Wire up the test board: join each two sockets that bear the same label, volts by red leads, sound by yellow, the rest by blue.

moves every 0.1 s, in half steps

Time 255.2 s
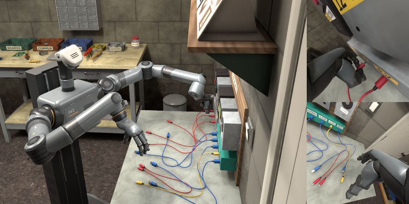C527 R477706541500600500583500445096t517487622i529606623m506607625r482607621e392677495 L578736673516599498461505408000t528466607i525444609m506455563r486457557e486677698

L504500498
L504500500
hold
hold
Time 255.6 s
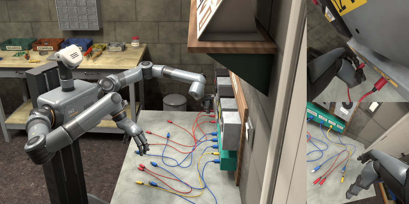C527 R477706541500600500583500445096t517487622i529606623m506607625r482607621e392677495 L578735673517598498461505408000t528466607i525444609m506455563r486457557e486678698

L502500498
hold
L502500500500498500500
L504500500499496492500
L506500500497492484500
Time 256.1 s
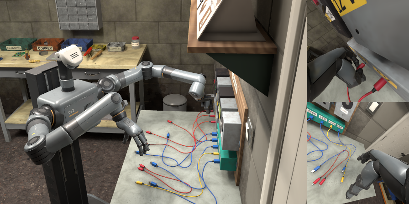C527 R477706541500600500583500445096t517487622i529606623m506607625r482607621e392677495 L579736673519598498463505407000t527466607i525444609m506455563r486457557e486678698

L508500501495490480500
L510502501495492482500
L512500499497496488500
L514498499
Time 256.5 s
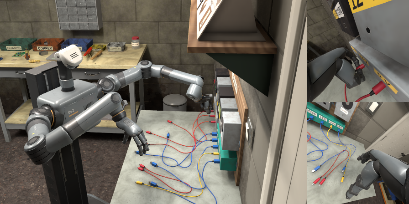C527 R477706541500600500583500445096t517487622i529606623m506607625r482607621e392677495 L580736673531595496468507405000t525466607i525444609m506455563r486457557e485677700

L516498499500498498500
L516498497
hold
R504502498 L514500495
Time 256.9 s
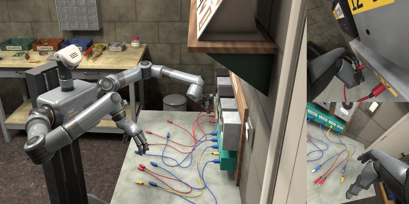C527 R477705541500600500583500445096t517487622i529606623m506607625r482607621e392677495 L581736673532595497469507405000t524466607i525444609m506455563r486457557e485678699

hold
hold
L515500493
L517502491
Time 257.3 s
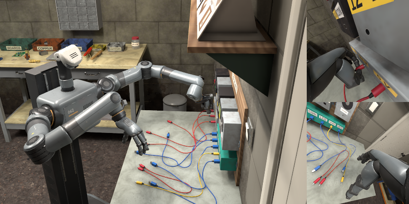C527 R476705541500600500583500445096t517487622i529606623m506607625r482607621e392677495 L581736673532595497470507405000t523466606i525444609m506455563r486457557e485678699

hold
L517502491
hold
hold
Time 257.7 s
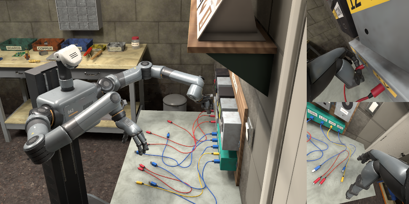C527 R476705541500600500583500445096t517487622i529606623m506607625r482607621e392677495 L581736673532595497470507405000t523466606i525444609m506455563r486457557e485678699

L508502495t504487494i499513491
L504500498500500500500t502496498i500505497
L502500498t500501500i500499500
L500500500500498500500t500501500
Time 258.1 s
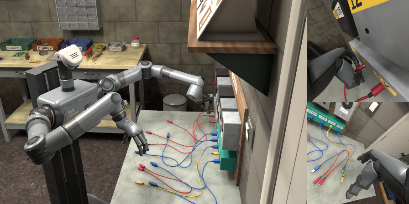C527 R477706540500600500583500444096t517487622i529606623m506607625r482607621e392677495 L581736673533594497470507405002t523468607i525442609m506455563r486457557e485677699

L496500500496492500500t500501500i500499500
R502500500 L490500501494486500500t500502500i500499500
R502500502 L484502501494484502500
L482500501496482502500t500501500
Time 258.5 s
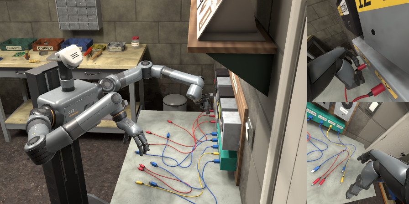C527 R477706540500600500583500444096t517487622i529606623m506607625r482607621e392677495 L578736673533594496479503402005t523470607i525441609m506455563r486457557e485677699

L482500501494482500500t501500500
L486500499494486500500t499498500i500498499m500501503r500501502
L492500499498492500500t496499501m500500506r500502506
Li500498500m500500506r500503507
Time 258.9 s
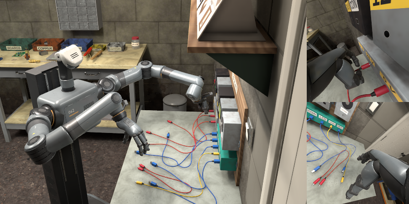C527 R477706541500600500583500444096t517487622i529606623m506607625r482607621e392677495 L576736673534594497488501401004t521469607i525439608m506456568r487459560e485677700

Lt496500501m500500506r500501506
R498500498 L500500496m500500505r500500504
Lm500500504r500500503
L500498500t499497500i500503500m500500503
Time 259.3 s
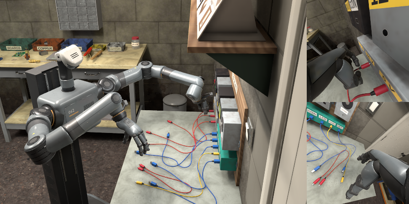C527 R477706541500600500583500445096t517487622i529606623m506607625r482607621e392677495 L576736673534594497488501401005t518469608i525439609m506456574r487460566e485678699

Lt500495500i500505500
hold
Lt500497500i500505500
Lt500497500i500505500
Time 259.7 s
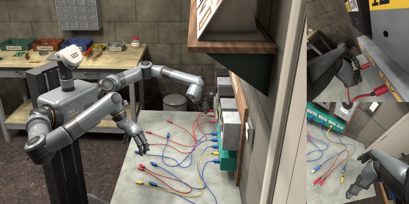C527 R477706541500600500583500445096t517487622i529606623m506607625r482607621e392677495 L576736673534594497488501401000t518464608i525445609m506456575r487460566e485678699

Lt500497500i500505500
Lt500496500i500504500
Lt500495500i500500499
Lt500495499
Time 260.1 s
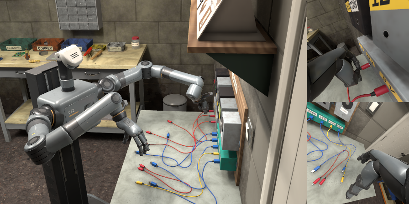C527 R477706540500600500583500445096t517487622i529606623m506607625r482607621e392677495 L576736673534594497488501401000t517461609i525446610m506456575r487460566e485678699

Lt500494499i500500499
Lt501496497i500505498
Lt501496497i500507497m500500498r500500498
Lt501495496m500500497r500500497
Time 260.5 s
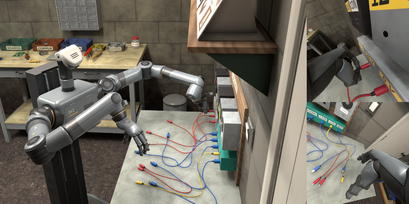C527 R477706540500600500583500445096t517487622i529606623m506607625r482607621e392677495 L576736673534594497488501401000t517460609i525446609m506456574r487460566e485678699

Li499507496m500500497
L500500498t501493496i499508496m500500497r500500497
L502500498t501492495m500500497r500500497
L504500498498500500500t501491495i499509495m500500497
L508498497m500500497r500499498
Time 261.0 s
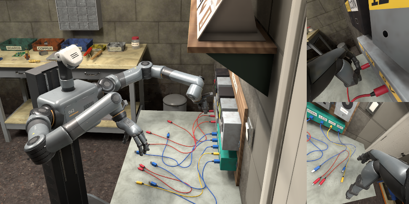C527 R477706541500600500583500445096t517487622i529606623m506607625r482607621e392677495 L576736673534594496488500401000t517461608i524447609m506456569r487460561e485678699

L512498497500500500500t501490494i499509494
L516498495t502489494i499510494r500499499
L519498493
L521498489t503489494i499511493
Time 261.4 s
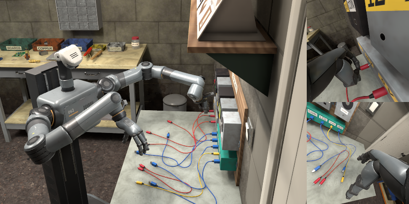C527 R477705541500600500583500445096t517487622i529606623m506607625r482607621e392677495 L577736674533594497489500401000t515460608i524447609m506456567r487459560e486679698

L523498490t504488494
R504502496 L523498488t505488493i499512492
hold
R504504494 Lt505487493i499513492
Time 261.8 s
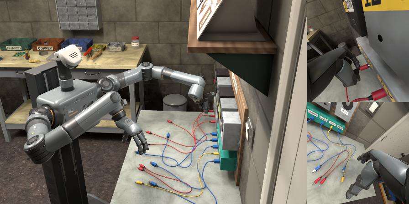C527 R476705541500600500583500445096t517487622i529606623m506607625r482607621e392677495 L578737674533594497490501401000t514460608i524447609m506456567r487459560e487679697

hold
Lt506486492i499514491m500500499r500500499
L523496488t506485491i499515490
L525496490m500500499r500499499
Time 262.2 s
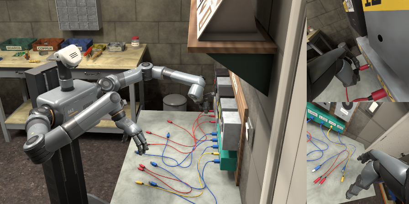C527 R476705541500600500583500445096t517487622i529606623m506607625r482607621e392677495 L578737674533594497490501401000t514459607i524447609m506456567r487459559e487679697

L525496492i499516489
L527496492t507484490m500500499
L527496492r500500499
Lt507483489i499517488m500499499
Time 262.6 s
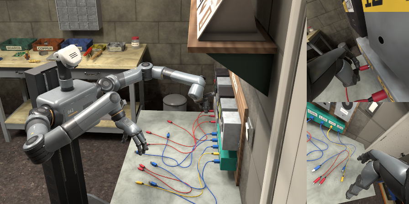C527 R476705541500600500583500445096t517487622i529606623m506607625r482607621e392677495 L578736674533594497490501401000t514459607i524448609m506456566r487458558e487679697

L527496490
hold
Lt507481489i499518487m500500499r500499499
R510504499
Lt507481488i498518486m500500499
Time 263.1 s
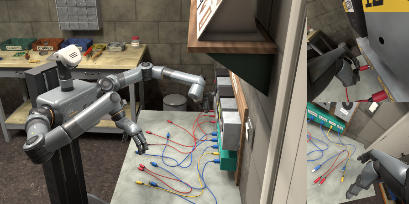C527 R476705541500600500583500445096t517487622i529606623m506607625r482607621e392677495 L578736675533594497490501401000t513459607i524448609m506455564r486457557e487679697

L527496486
L525494482
L526494480
L526492476
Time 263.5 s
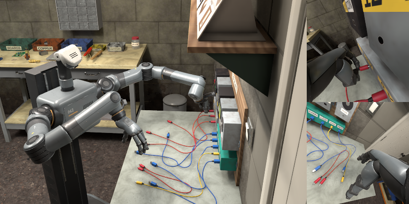C527 R476705541500600500583500445096t517487622i529606623m506607625r482607621e392677495 L578736674533594498490501400000t513459607i524448609m506455564r486457557e487680697

R506506494 L522486470498504498500
L521480463m500500499
L524484468
R507504492 L526496478i498520485
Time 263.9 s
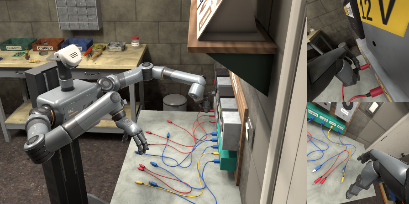C527 R476705541500600500583500445096t517487622i529606623m506607625r482607621e392677495 L578735672533594498490501400000t514458607i524447610m506455563r486457557e487679697

L525502484t507482488
L525504488
L525508490
L525510492
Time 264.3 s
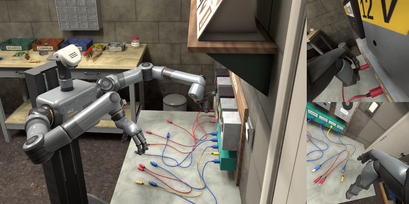C527 R476705541500600500583500445096t517487622i529606623m506607625r482607621e392677495 L578735672534594497490501400000t514458607i524447609m506455563r486457557e487680696

L525512494
L525514494
L525508490
R512506499 L525502486
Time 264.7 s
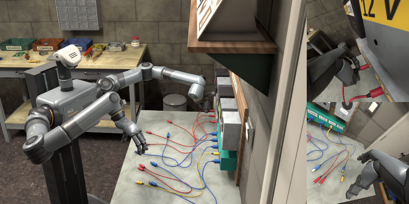C527 R476705541500600500583500445096t517487622i529606623m506607625r482607621e392677495 L578735673534594497490501401000t514458606i524447609m506455563r486457557e487680697

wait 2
L525502486
hold
L523502486i499519486
L519502489t505490493i499512491m500500503r500501502
L513502493500502500500t503504499i500498498m500500506r500501505
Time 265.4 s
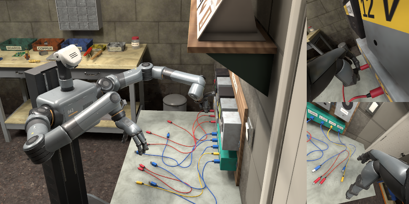C527 R476705541500600500583500445096t517487622i529606623m506607625r482607621e392677495 L578735672534594497490501401000t514458607i524447609m506455564r486457557e487679697

L506502496500500500500t501514502i501487500m500501510r500503507
L504500498t502516501i501486500r500502507
R504500500 L502498504500500500500t503515502i501486501m500500505r500501505
L501498508t502506500i501489502
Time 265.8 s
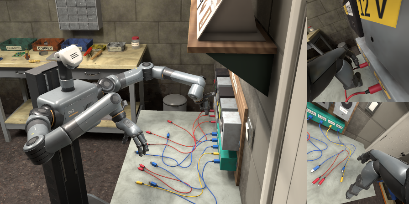C527 R477706540500600500583500444096t517487622i529606623m506607625r482607621e391677494 L578735671534594497490501401012t516474607i526435608m506456574r487460566e487679697

R504500504 L499502510t501500500i500496501m500500501
R502500504 L497502508500500500500i500502501
R500500502 Li500503500
hold
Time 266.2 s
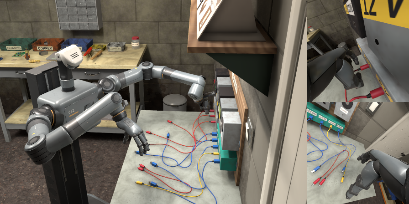C527 R477706541500600500583500444096t517487622i529606623m506607625r482607621e392677495 L578735673534594497490500400014t517474607i526432609m506456575r487460567e486678698

L500498498i500501500
R500500500
R498500498 L492486497t500499500i500501500
L474464496t501497499i500504498r500500499
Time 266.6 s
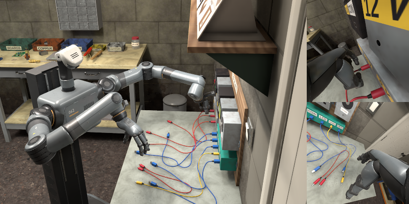C527 R477706541500600500583500445096t517487622i529606623m506607625r482607621e392677495 L577734673534594497490501400012t517474607i526433609m506456575r487460567e486678698

L452442493494490500500t500499500i500502500r500500501
L434428491482474503500t500498499i500503499r500500499
L431434489474456502500t500494498i499506498m500500497r500500498
L441452490476438500500t500501500i500501500m500500501r500500501
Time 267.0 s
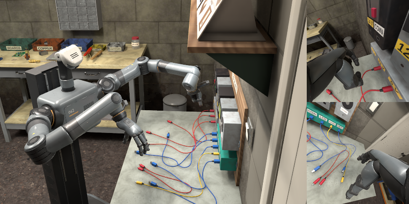C527 R477706541500600500583500445096t517487622i529606623m506607625r482607621e392677495 L565721671535593493509489401007t517470606i525438607m506456574r487460566e481671703

L451468488480430499500t500498500i500503500m500500499r500500499
L457476487482426497500t500503502i500497502m500500502r500500501
L459482489482424495500i500497501
L457484487484426493500t500502501r500500501e504496494
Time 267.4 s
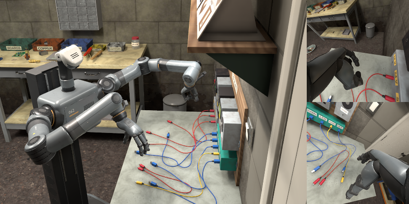C527 R477706540500600500583500445096t517487622i529606623m506607625r482607621e392677495 L555715669540592499557474422008t518471608i525437609m506456575r487460566e482672701

L453486487487426491500e496486500
L451488486489426489500
L447492486491424487500
L443496484491424485500
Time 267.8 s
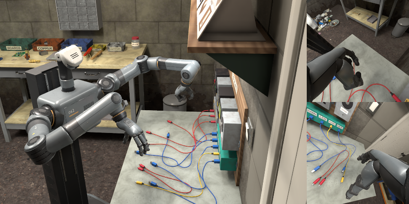C527 R477706540500600500583500445096t517487622i529606623m506607625r482607621e392677495 L544712667545588515586462466009t517472608i526436609m506456575r487460566e480669703

L439498482493426485500
L435500481497426488500
L433500479499424488500
L431500479499424486500
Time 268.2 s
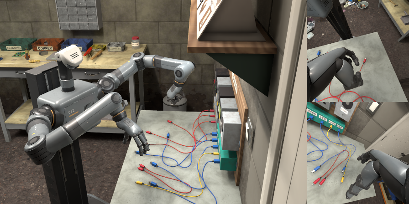C527 R477706541500600500583500445096t517487622i529606623m506607625r482607621e392677495 L530712664540584537586452516009t517472608i526436609m506456575r487460566e475665707

L425500479501424488500
L419500478503424490500
L416498476503424490500
L412498476503424492500
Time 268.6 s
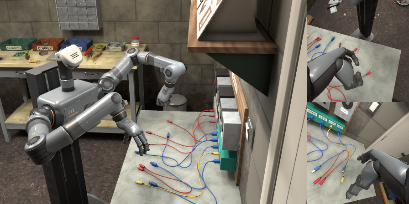C527 R477706541500600500583500445096t517487622i529606623m506607625r482607621e392677495 L513712660521580556560444558009t517472608i526436609m506456575r487460566e466659710

L413498478502430494500
L425500483500444496500
L449500486500464498500e467484508
L478500494500484500500
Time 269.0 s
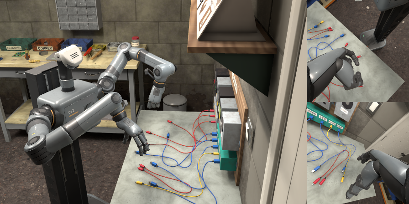C527 R477706541500600500583500445096t517487622i529606623m506607625r482607621e392677495 L497711657501579561531442575009t517472608i526436609m506456575r487460566e456653713

hold
hold
hold
B500500496
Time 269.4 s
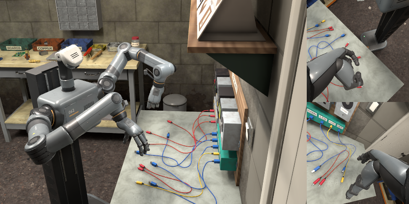C527 R477706541500600500583500445096t517487622i529606623m506607625r482607621e392677495 L496711656499579561529442576009t517472608i526436609m506456575r487460566e455653713

B500500484
B500500466
R498500496 L500500496 B500500449
R496500494 B500500439
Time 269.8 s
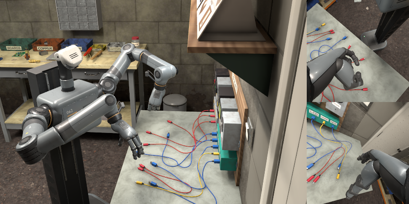C527 R470706533500600500578500437096t517487622i529606623m506607625r482607621e381677494 L499712646504579561535442573009t517472608i526436609m506456575r487460566e463653706

R496500496 L498498494500500500500 B500500434
B500500433
B500500437
L500500502 B500500447
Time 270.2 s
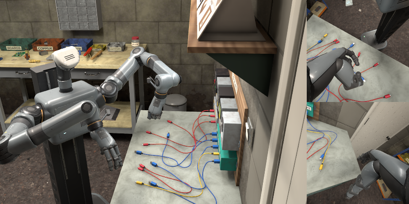C527 R450706516500600500564500423096t517487622i529606623m506607625r482607621e355677496 L501711621516579559549442565009t517472608i526436609m506456575r487460566e479653688

B500500460
B500500477
L502500504
R504500504 L502500506
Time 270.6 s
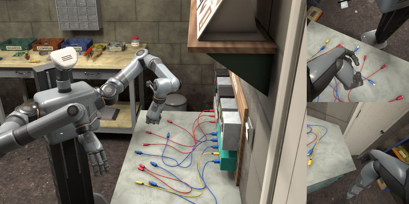C527 R441706510500600500558500418096t517487622i529606623m506607625r482607621e345677499 L500711611521579557554442561009t517472608i526436609m506456575r487460566e484653679

hold
hold
hold
hold
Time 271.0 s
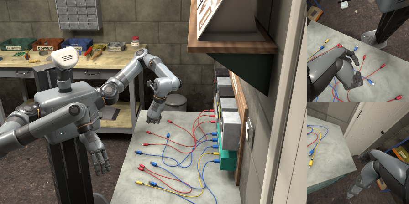C527 R442706511500600500558500419096t517487622i529606623m506607625r482607621e346677499 L501711613520579557554442561009t517472608i526436609m506456575r487460566e483653680

hold
hold
L492510473500484500500
L484522441498470498500
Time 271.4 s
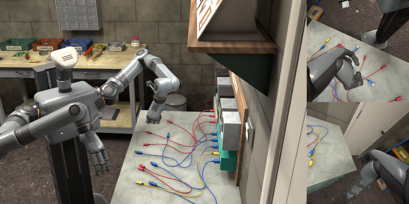C527 R442706511500600500558500419096t517487622i529606623m506607625r482607621e346677499 L500712611518579558551442564009t517472608i526436609m506456575r487460566e485654679

L478534410494472500500
L470540392492480501500
L464542383488488501500
L464544383482496503500
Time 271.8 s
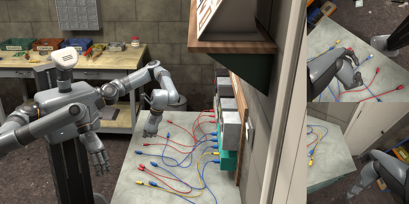C527 R442706511500600500558500418096t517487622i529606623m506607625r482607621e346677499 L493720588508582556540446574009t517472608i526436609m506456575r487460566e501668665

L464544385478498504500
L464548389473498508500
L471566404469498512500
L478584422469498514500
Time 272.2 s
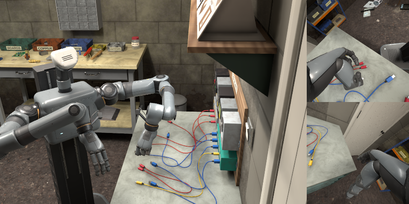C527 R442706511500600500558500418096t517487622i529606623m506607625r482607621e346677499 L485732564501591541542463583009t517472608i526436609m506456575r487460566e508682650

R502500502 L485584453477500508500e505536488
L493572481490500503500
L498542494
hold
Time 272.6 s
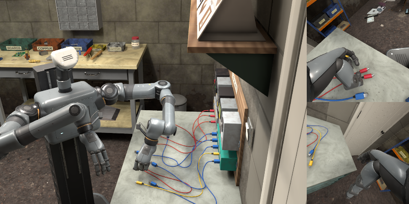C527 R442706511500600500558500418096t517487622i529606623m506607625r482607621e346677499 L483747557497595532543472586009t517472608i526436609m506456575r487460566e509688647

hold
R498500500
L500500500
hold
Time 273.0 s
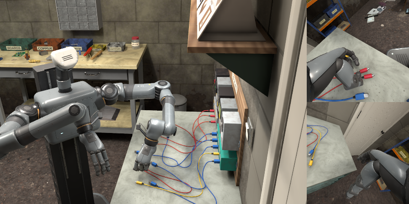C527 R442706511500600500558500419096t517487622i529606623m506607625r482607621e346677499 L483747557497595532543473586009t517472608i526436609m506456575r487460566e509688648

L498504500498500500500
L494512502494498502500
L494518502494496506500
L494520502492496505500
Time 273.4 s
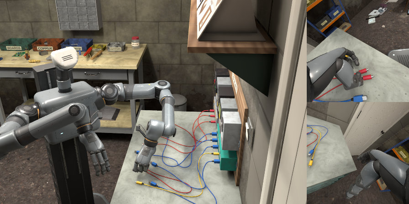C527 R442706511500600500558500419096t517487622i529606623m506607625r482607621e346677499 L482750557495596529542476587009t517472608i526436609m506456575r487460566e509689649

L494516500494498504500
hold
hold
hold
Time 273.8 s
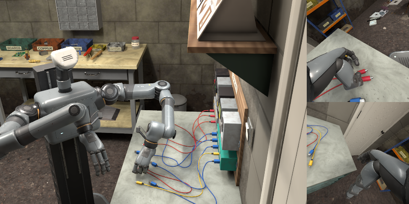C527 R442706511500600500558500418096t517487622i529606623m506607625r482607621e346677499 L482752557493596526542479588009t517472608i526436609m506456575r487460566e508690650

L500502500
L502506502
L502510502498498500500
L500510500
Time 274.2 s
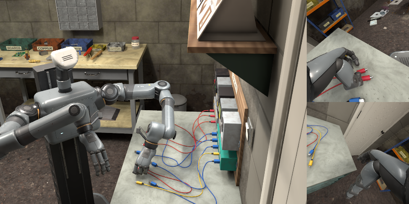C527 R442706511500600500558500418096t517487622i529606623m506607625r482607621e346677499 L482753557493597525541480589009t517472608i526436609m506456575r487460566e508690651

L500508500
L500504500
hold
hold
hold
